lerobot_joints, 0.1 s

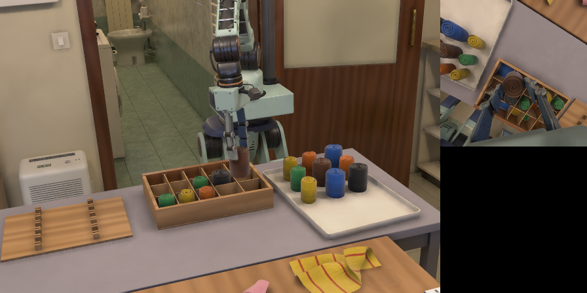R joints 27 36 7 77 0 65 -67, 573 -207 190, 5 6 -100, 71 -71 -1, 56. Torso joints 373. Base. Camera 1948 -633 801, -89 24 -39, 28 96 -5
{"j1.pos": 27.4, "j2.pos": 36.3, "j3.pos": 7.2, "j4.pos": 77.5, "j5.pos": -0.2, "j6.pos": 65.0, "j7.pos": -66.6, "grip.pos": 41, "t1.pos": 373.1, "forward.pos": 0.0, "left.pos": 0.0, "turn_left.pos": 0.0}

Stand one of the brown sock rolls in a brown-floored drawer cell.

{"j1.pos": 29.7, "j2.pos": 37.2, "j3.pos": 6.8, "j4.pos": 76.8, "j5.pos": -0.3, "j6.pos": 64.9, "j7.pos": -69.2, "grip.pos": 37, "t1.pos": 373.1, "forward.pos": 0.0, "left.pos": -0.2, "turn_left.pos": 0.0}
